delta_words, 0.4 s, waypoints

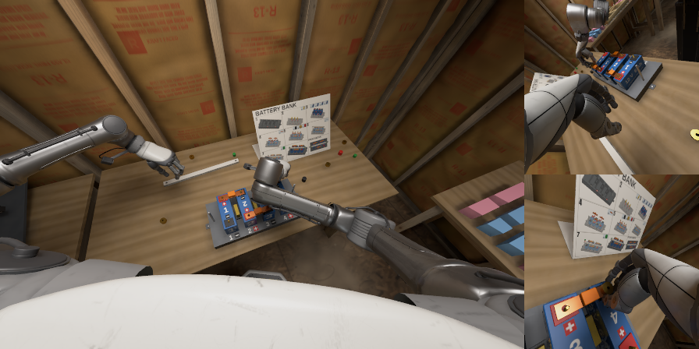R 62 637 416, 0 100 0, 52 0 85, 16, tips 16 32 134, 26 73 136, 6 57 131, -11 47 60. L -358 568 394, 0 100 0, -100 0 6, 28, tips 15 -28 135, 26 -73 135, 6 -72 135, -11 -43 71. Base. Head 5 55. Camera 761, 0 82 57, 100 0 0

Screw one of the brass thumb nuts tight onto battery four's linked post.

R left 3 up 2 away 3 ccw 6 open 15t500496501i500501500m502520505r500497510 L left 1 down 1 open 1t500500499m500500500r500500500 B500500500 E501500
